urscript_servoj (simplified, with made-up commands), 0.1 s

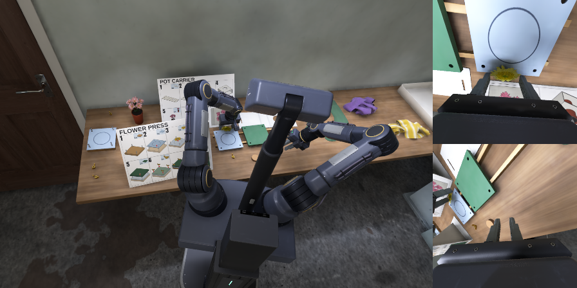R joints 45 39 35 108 -19 37 11, 446 -220 95, 10 47 -88, -21 -85 -48, 20. L joints -3 61 14 84 -62 45 -103, 575 98 34, 22 9 -97, -36 93 0, 64. Torso joints 567. Base. Camera -432 138 1172, 61 0 -79, 12 -99 9
right: servoj([0.7793, 0.6756, 0.6092, 1.8891, -0.3377, 0.6371, 0.1946])
right: rq_move(209)
left: servoj([-0.0520, 1.0673, 0.2429, 1.4690, -1.0848, 0.7789, -1.7955])
left: rq_move(106)
set_torso([0.567])
set_base([0.000, 0.000, 0.0000])

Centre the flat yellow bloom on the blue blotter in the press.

left: servoj([-0.0573, 1.0372, 0.2535, 1.4849, -1.0709, 0.7971, -1.7998])
left: rq_move(108)
set_base([0.000, 0.000, 0.0001])
